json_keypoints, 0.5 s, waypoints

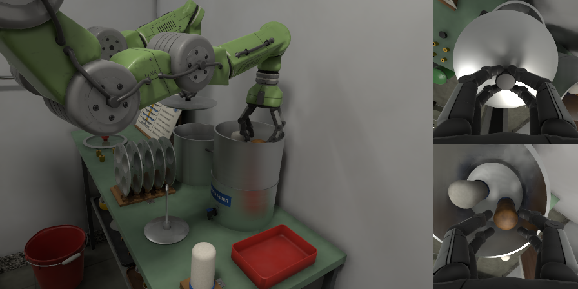R 631 -41 1054, 0 0 -100, 54 -84 0, 43, tips 18 -30 147, 18 30 147, -18 30 147, -18 -30 146. L 578 290 1112, 0 0 -100, 50 -87 0, 6, tips 19 10 145, 18 -12 145, -18 -12 145, -18 13 145. Base. Camera 96 -605 1319, 53 77 -36, 83 -55 6
{"right": {"points": [630.4, -41.1, 1174.3, 613.3, -14.1, 1054.3, 647.9, -67.3, 1054.2], "thumb": [18.3, -29.5, 146.5], "index": [18.4, 29.9, 146.7], "middle": [-18.4, 30.0, 146.6], "ring": [-18.4, -29.9, 146.4]}, "left": {"points": [578.6, 290.3, 1232.1, 584.8, 279.1, 1112.1, 571.9, 301.3, 1112.2], "thumb": [19.3, 10.0, 145.1], "index": [18.4, -11.7, 144.6], "middle": [-18.4, -12.5, 144.9], "ring": [-18.4, 12.6, 144.8]}, "base": [0.0, 0.0, 0.000]}

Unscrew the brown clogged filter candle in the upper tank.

{"right": {"points": [630.4, -40.6, 1174.3, 648.8, -14.8, 1054.3, 612.3, -66.6, 1054.3], "thumb": [18.4, -29.5, 146.6], "index": [18.4, 30.2, 146.8], "middle": [-18.4, 29.9, 146.7], "ring": [-18.4, -30.0, 146.5]}, "left": {"points": [578.5, 290.1, 1232.7, 583.2, 281.3, 1112.7, 573.2, 298.6, 1112.7], "thumb": [14.6, -13.1, 132.0], "index": [27.4, 23.3, 122.6], "middle": [-10.4, 24.5, 119.9], "ring": [-10.4, -24.3, 119.0]}, "base": [0.1, 0.0, 0.000]}
